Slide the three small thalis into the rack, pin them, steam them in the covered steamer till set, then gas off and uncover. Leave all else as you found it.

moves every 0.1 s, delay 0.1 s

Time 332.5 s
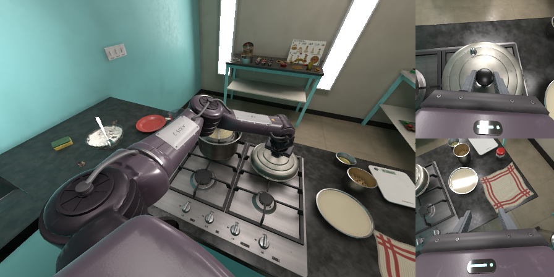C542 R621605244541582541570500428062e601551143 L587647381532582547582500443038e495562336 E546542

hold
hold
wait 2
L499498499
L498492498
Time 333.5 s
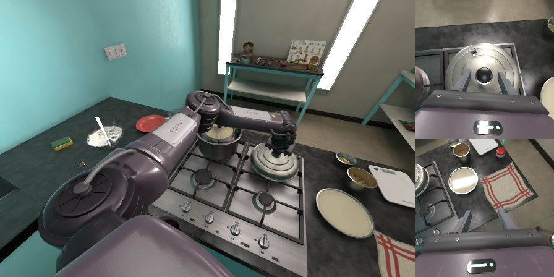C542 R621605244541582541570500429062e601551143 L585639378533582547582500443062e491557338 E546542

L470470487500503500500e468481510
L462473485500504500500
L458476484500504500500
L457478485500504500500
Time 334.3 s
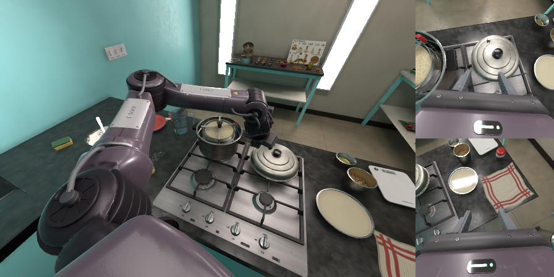C542 R621605244541582541570500429062e601551143 L554617365538581544575500434062e452547342 E546542

L459479484500504500500
L464482486499504500500e463499489
L470485489499503501500
L478489492500502501500
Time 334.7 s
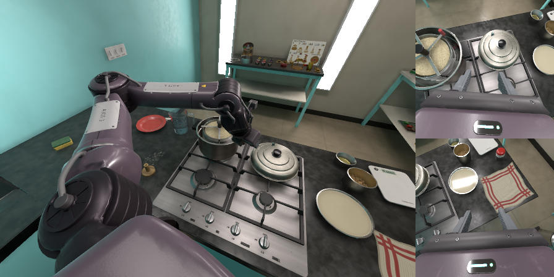C542 R621605244541582541570500429062e601551143 L539609360541581542571500430062e438547339 E546542

L486493494500502500500
L493495497
hold
hold
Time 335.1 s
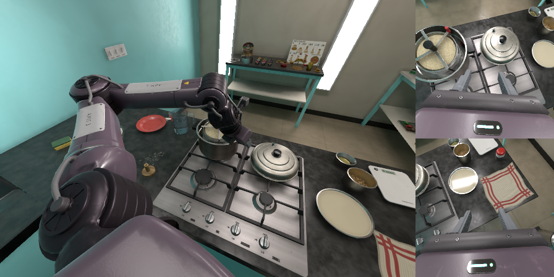C542 R621605244541582540570500428062e602551143 L533605357542581540569500428062e430548336 E546542

hold
L499500499
hold
hold
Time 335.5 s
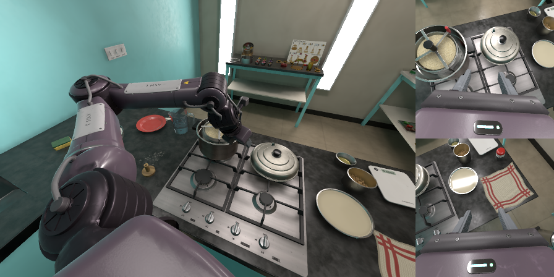C542 R621605244541582540570500428062e601551143 L532605357541582540569500428062e430548336 E546542

hold
hold
hold
hold
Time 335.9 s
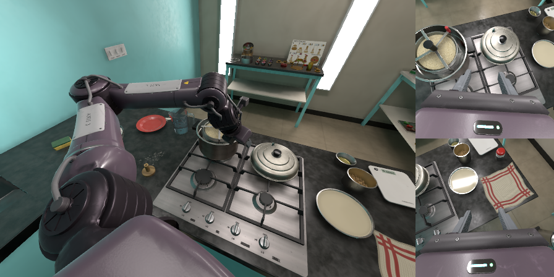C542 R621605244541582541570500428062e601551143 L532605357541582540570500428062e430548336 E546542

done
